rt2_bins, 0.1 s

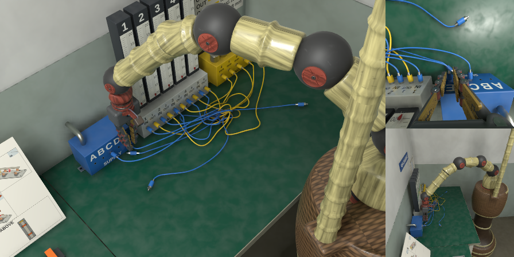R 607 499 75, 5 3 -100, -38 93 0, 18. Base. Camera -396 584 1186, 64 -20 -74, -36 -93 -6

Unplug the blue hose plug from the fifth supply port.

0 129 128 123 128 128 128 220 128 128 128
